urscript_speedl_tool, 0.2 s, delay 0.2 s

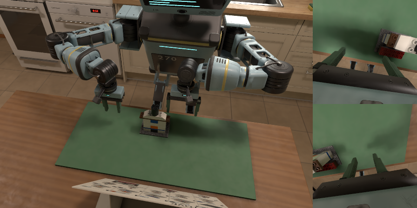R -182 742 678, 0 100 0, -99 0 16, 47. L 121 743 669, -2 99 -10, -99 0 17, 110. Base. Camera 843, 1 72 69, 100 -1 0

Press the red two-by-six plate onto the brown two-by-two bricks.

speedl(in_tool([0.000, 0.000, 0.000, 0.00, 0.00, 0.00]), a=5) # right
rq_move(146) # right
speedl(in_tool([-0.011, -0.116, -0.005, 0.00, -0.12, 0.00]), a=5) # left
rq_move(0) # left
set_base([0.000, 0.000, 0.00])
